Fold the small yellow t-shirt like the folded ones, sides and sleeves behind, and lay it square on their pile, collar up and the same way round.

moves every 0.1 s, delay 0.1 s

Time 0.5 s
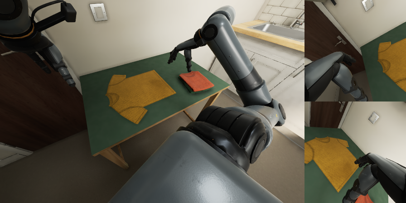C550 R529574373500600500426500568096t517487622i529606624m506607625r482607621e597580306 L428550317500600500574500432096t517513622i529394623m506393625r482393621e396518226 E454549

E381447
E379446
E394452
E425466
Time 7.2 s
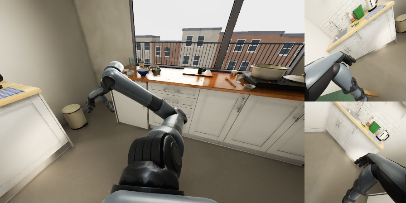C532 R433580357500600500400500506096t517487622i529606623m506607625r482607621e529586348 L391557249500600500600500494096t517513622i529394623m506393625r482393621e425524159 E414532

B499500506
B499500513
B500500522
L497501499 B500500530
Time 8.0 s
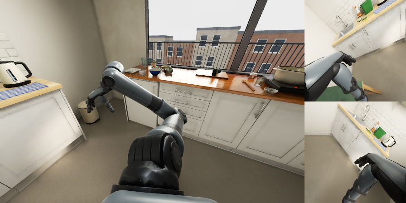C532 R433580357500600500400500506096t517487622i529606623m506607625r482607621e528586348 L390556248500600500600500494096t517513622i529394623m506393625r482393621e424524159 E414532

R499500499 B500500559
B500500564
B500500569
R500499499 L501500499 B500500573
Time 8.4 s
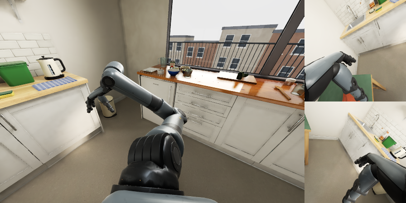C532 R433580357500600500400500506096t517487622i529606623m506607625r482607621e528586348 L390556248500600500600500494096t517513622i529394623m506393625r482393621e424524158 E414532

B500500577
L500500499 B500500580
B500500582
B500500584
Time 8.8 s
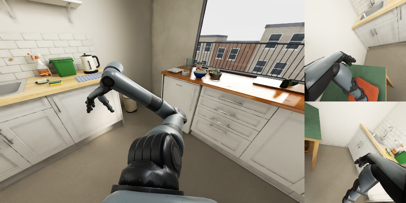C532 R433580357500600500400500506096t517487622i529606623m506607625r482607621e528586348 L390557248500600500600500494096t517513622i529394623m506393625r482393621e424524158 E414532

R500500500 B500500585
B500500585
B500500585
B500500585
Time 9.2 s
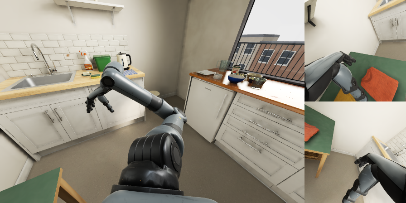C532 R433580357500600500400500506096t517487622i529606623m506607625r482607621e528586348 L390557248500600500600500494096t517513622i529394623m506393625r482393621e424524158 E414532

B500500583
B500500580
B500500577
B500500574
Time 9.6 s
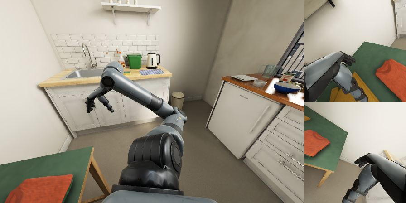C532 R433580357500600500400500506096t517487622i529606623m506607625r482607621e528586348 L390557248500600500600500494096t517513622i529394623m506393625r482393621e424524158 E414532

B500500569
B500500565
B500500560
B500500555
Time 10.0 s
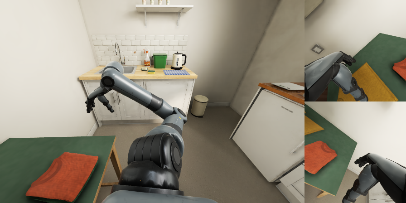C532 R433580357500600500400500506096t517487622i529606623m506607625r482607621e525586349 L390557248500600500600500494096t517513622i529394623m506393625r482393621e426524156 E414532

R501500500 B500500548
L501499501 B500500542
B500500536
R501500501 B500500530
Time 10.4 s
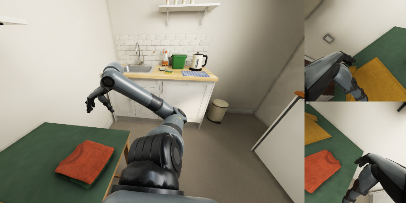C532 R433580357500600500400500506096t517487622i529606623m506607625r482607621e528586348 L390556248500600500600500494096t517513622i529394623m506393625r482393621e424524159 E414532

B500500523
L500500501 B500500515
R501499501 B500500507
hold
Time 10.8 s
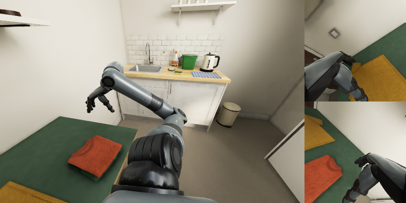C532 R433580357500600500400500506096t517487622i529606623m506607625r482607621e528586348 L390556248500600500600500494096t517513622i529394623m506393625r482393621e424524159 E414532

R501500500
hold
hold
hold
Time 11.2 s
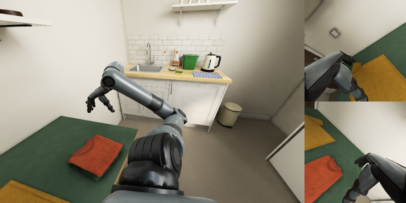C532 R433580357500600500400500506096t517487622i529606623m506607625r482607621e528586348 L390556249500600500600500494096t517513622i529394623m506393625r482393621e424524159 E414532

E506501
E524504
E552509
E584514
E613519
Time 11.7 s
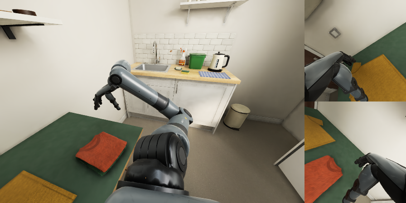C533 R445580362500600500401500514096t517487622i529606623m506607625r482607621e538586345 L392556258500600500599500486096t517513622i529394623m506393625r482393621e418524166 E419532

E637523
E652525
E659526
E657526
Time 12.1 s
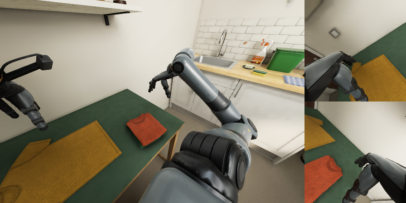C539 R533578371500600500428500570096t517487622i529606623m506607625r482607621e599584302 L430554317500600500572500430096t517513622i529394623m506393625r482393621e396522227 E455538

E645524
E625521
E597516
E565511
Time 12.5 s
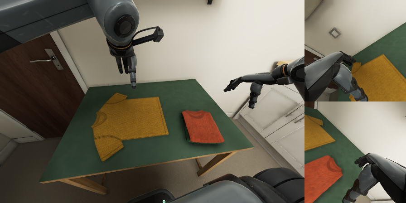C544 R602576333500600500476500597096t517487622i529606623m506607625r482607621e622582240 L486552342500600500524500403096t517513622i529394623m506393625r482393621e410520283 E487544

hold
hold
hold
hold
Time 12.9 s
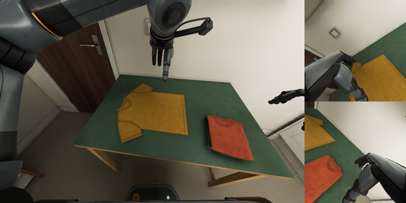C547 R622575309500600500498500600096t517487622i529606623m506607625r482607621e621581213 L511552343500600500502500400096t517513622i529394623m506393625r482393621e424519302 E500546

hold
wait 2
Re500503503
Re499510508
Re498514513
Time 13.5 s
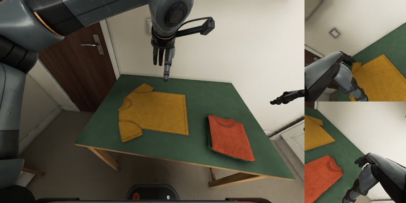C547 R623575308500600500498500600096t517487622i529606623m506607625r482607621e621581213 L512551343500600500502500400096t517513622i529394623m506393625r482393621e425519303 E500546

R499500501t500502501i500498501m500497500r500497500e498513513 L499501501t500498501i500502501m500503500r500503500
R494501506t500508502i499492501m500492500r501492500e501501506 L496505503t500492502i499508501m500508500r501508500
R489501512500501500500t500511501i499489501m500488500r501488500e504493503 L493509506500501500500t500489501i499511501m500512500r501512500
R485502516t500511501i499488500m500488500r501489500 L490512509t500489501i499512500m500512500r501512500
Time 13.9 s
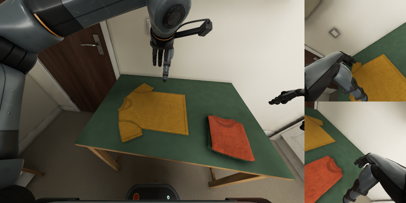C547 R621575310500600500499500600092t517492623i528600625m506602625r483601621e620586218 L511553344500600500501500400092t517508623i528400625m506398625r483399621e424520303 E500546

R484502518500501500500t500512500i499489500m500488500r501488500 L489515511500501500500t500488500i499511500m500512500r501512500
R483503520t500512500i499488500m500488500r501488500 L488516512t500488500i499512500m500512500r501512500
R482504522500501500500t500512500i499488500m500488500r501488500 L487517512500501500500t500488500i499512500m500512500r501512500
R480505523t500511500i499488500m500488500r501488500 L486518513t500489500i499512500m500512500r501512500
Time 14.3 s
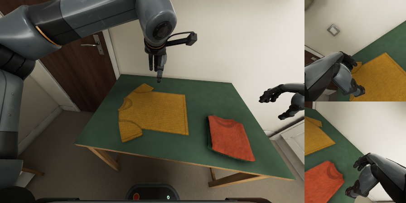C547 R614576318500600500500500600062t517507624i527585625m506586625r484586621e623582221 L506559348500600500500500400062t517493624i527415625m506414625r484414621e420523303 E500546

R478507523501502500500t500509500i500495500m500495500r500495500 L485519514500501500500t500491500i500505500m500505500r500505500
R477508525501502500500t500502500i500496500m500495500r500495500e505491517 L484521514500502500500t500498500i500504500m500505500r500504500
R477508526t500502500e506488518 L484522515t500498500r500502500
R476509527501502500500i500498500m500499500e506485519 L483523517500501500500m500501500
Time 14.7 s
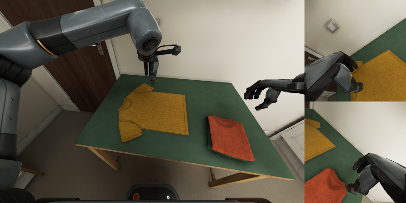C547 R604580328500600500502500600045t517516624i526577625m506577625r485577621e626577227 L499568355500600500498500400045t517484624i526423625m506423625r485423621e414528302 E500546

R475511527t500508499i500495499m500498499 L482523517500502500500t500492499i500505499m500502499
R474512527500502500500t500501500i500499500m500499500 L482523517t500499500i500501500m500501500
R474512527t500501500i500501500 L481524517500501500500t500499500
R474513528501501500500t500498500 L481525518500501500500t500502500
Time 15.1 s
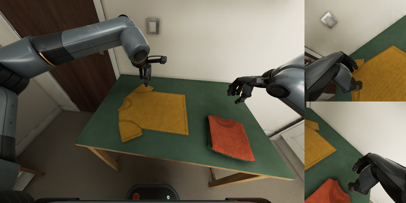C547 R593585340500600499505501600039t517519623i526574624m506575624r485576621e628568237 L492578362500600500496500400039t517481623i526426624m506425624r485424621e409534300 E500546

R473514528501502500500 L481525518500502500500i500499500
R474515527501502500500e499477529 L481525518
R476515526501502501500e496498532 L481525518501502500500e495506498
R475516526501502501500 L481525517e494512498
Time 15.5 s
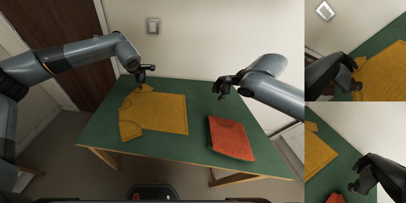C547 R581592353500600499508501600041t517518623i526575625m506575625r485576621e628556252 L482591371500600500493500400041t517482623i526425625m506425625r485424621e404539299 E500546

R474517525 L482524517500501500500e494514498
R475518523501501500500 L482525517500502500500e495513498
R476518522 L482524517
R477519521501501500500 L483522516500501500500
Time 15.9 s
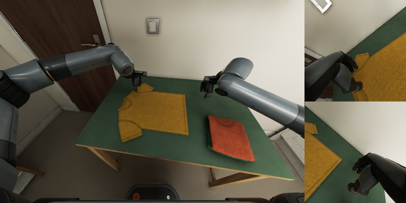C547 R571599362500600500510500600041t517518623i526575625m506575625r485576621e624565264 L475600377500600500490500400041t517482623i526425625m506425625r485424621e402543298 E500546

R478520520500502500500 L484521516500502500500
R480521518 L484522515
R481521517501501500500 L485520514
R482520515501501500500 L486518512501501499500
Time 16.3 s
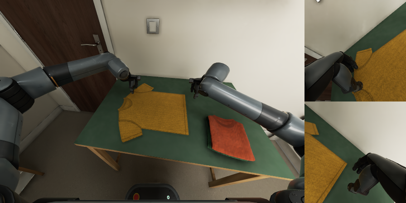C547 R562607370500600499512501599041t517518623i526575625m506575625r485576621e617574275 L468609384500600499488499401041t517482623i526425625m506425625r485424621e402549298 E500546

R484519514 L487517511
R485518513500501500500 L488516511500501500500
R486517512 L489515511
R488516510501501500500 L490513510500501500500
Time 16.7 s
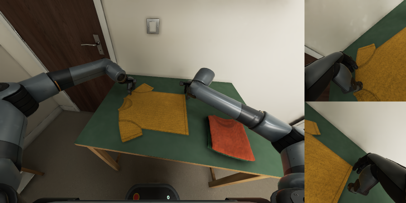C547 R555616376500600499513501599041t517518623i526575625m506575625r485576621e610580282 L462616390500600500487500401041t517482623i526425625m506425625r485424621e402553298 E500546

R490513508 L492510508
R494507504 L495506504
hold
hold
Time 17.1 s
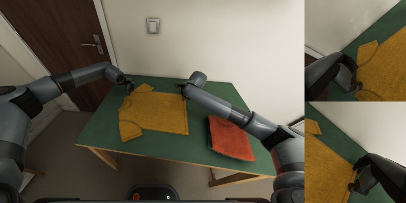C547 R551620379500600500514500599041t517518623i526575625m506575625r485576621e606583285 L459620392500600500486500401041t517482623i526425625m506425625r485424621e403556299 E500546

hold
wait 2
R500501500 L500501500
R500503500 L500502500
R500505500 L501505500500501500500
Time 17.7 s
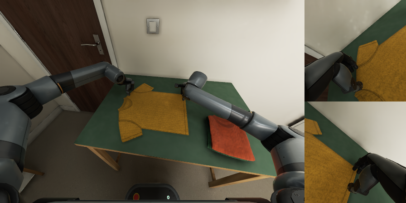C547 R551620379500600500514500599041t517518623i526575625m506575625r485576621e606583285 L459620392500600500486500401041t517482623i526425625m506425625r485424621e402556299 E500546

R500506500 L501506500
R500506500 L500506500
R500505500 L500505500
R500505500 L500505500
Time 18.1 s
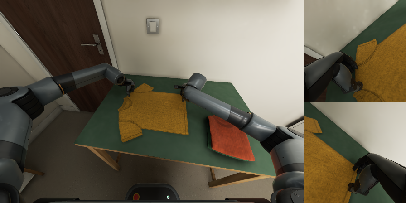C547 R551623379500600500514500599041t517518623i526575625m506575625r485576621e606584284 L459623392500600500485500401041t517482623i526425625m506425625r485424621e403557299 E500546

R500506500 L500506500
R500506500 L500506500
R500506500499500501500 L500506500
R500505499 L500505500
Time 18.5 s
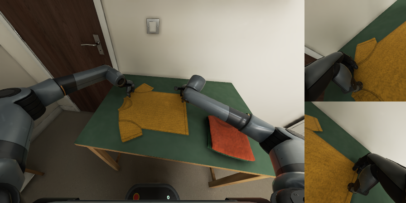C547 R551625379500600500514500599041t517518623i526575625m506575625r485576621e606585284 L460625393500600500485500401041t517482623i526425625m506425625r485424621e403558299 E500546

R500504499500500500500 L500504500
R500503500 L500503500
R500502500
hold
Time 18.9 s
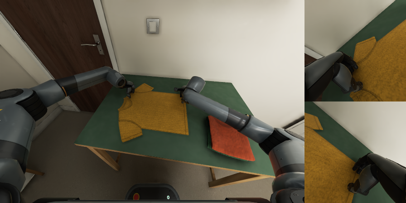C547 R551627379500600500514500599041t517518623i526575625m506575625r485576621e605586284 L460627393500600500485500401041t517482623i526425625m506425625r485424621e403559299 E500546

hold
hold
R500501500 L500501500
R500502500 L500502500
R500503500 L500503500
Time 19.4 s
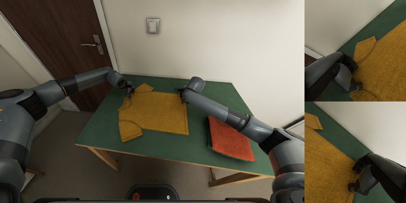C547 R551628379500600500514500599041t517518623i526575625m506575625r485576621e605586284 L460628393500600500485500401041t517482623i526425625m506425625r485424621e404559299 E500546

R500503500 L500503500
R500503500 L500503500
R500503500 L500504499
R500504500 Li500499500m500499500
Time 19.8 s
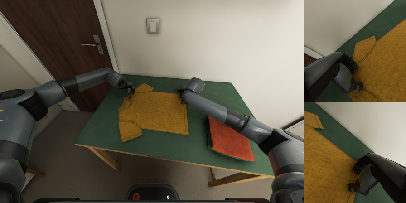C547 R551629379500600500514500599041t517518623i526575625m506575625r485576621e605586284 L460628393500600500485500401041t517482623i526425625m506425625r485424621e404559300 E500546

R500504500
R500504500 L500504500
R500504500
hold
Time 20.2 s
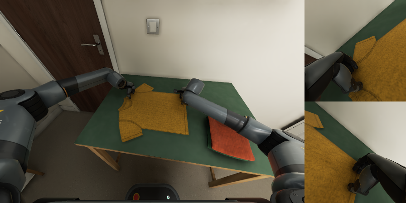C547 R551630379500600500514500599041t517518623i526576625m506575625r485576621e605587284 L460628393500600500485500401041t517482623i526425624m506425624r485424621e404559300 E500546

R500505500 L500505500
hold
Rm500501500 Li500499501
Lt500499501
Rt500500501i500499500
hold
Rm500499500r500498500 Lt500498500i500502500m500501500r500501500
Rt500505500i500495500m500495500r500495500 L500505500t500494499i499506499m500505500r500505500
Rt500506500r500495500
